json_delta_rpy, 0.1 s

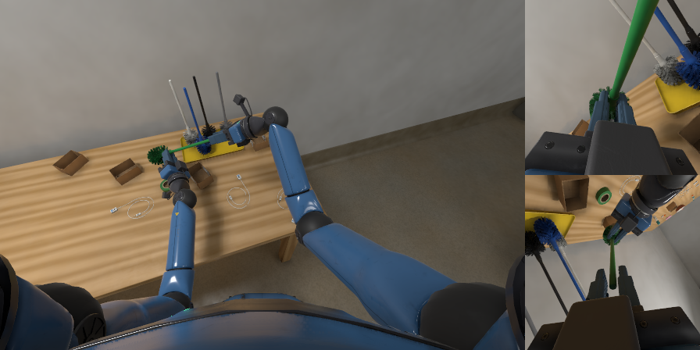R 608 157 1134, 15 87 -47, -87 34 36, 20. L 633 361 1020, 88 47 0, 26 -49 -83, 15. Base. Head 0 55. Camera 103 0 1641, 57 0 -82, 0 -100 0

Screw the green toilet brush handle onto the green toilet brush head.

{"right": {"position": {"x": 0.0, "y": 0.0, "z": 0.1}, "rotation": {"roll": -2.8, "pitch": -11.0, "yaw": 6.2}}, "left": {"grip": 0.00}}
